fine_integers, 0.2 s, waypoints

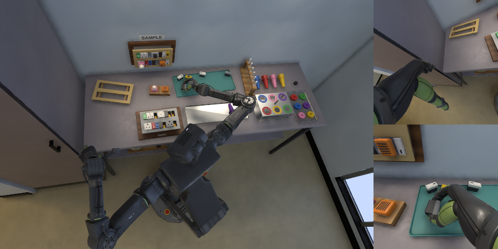R 510 -394 38, 44 40 -81, 71 -70 4, 37, tips 15 21 124, 23 72 125, 7 74 126, -10 41 62, -21 40 55. L 302 356 306, 0 0 -100, -100 0 0, 96, tips 15 12 123, 21 -106 124, 4 -106 125, -13 -107 122, -28 -104 102. Base. Camera -131 301 1377, 26 -35 -90, -63 -77 11
50998,-39448,3820,-25822,-11023,-8662,3708,1523,2070,12414,2332,7176,12542,658,7381,12553,-970,4059,6156,-2092,4012,5544,30201,35625,30563,22210,-22212,0,9600,1502,1199,12309,2111,-10565,12424,400,-10619,12530,-1256,-10691,12154,-2816,-10436,10223,0,0,0

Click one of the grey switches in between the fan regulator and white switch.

50670,-40172,8107,-26405,-11305,-7579,2261,1825,5420,11293,2157,5391,12048,604,5394,11863,-970,4058,5858,-2071,4014,5433,30206,35656,30554,22212,-22211,6,9600,1501,1197,12309,2112,-10565,12424,400,-10618,12530,-1256,-10691,12154,-2816,-10436,10223,1,0,-1
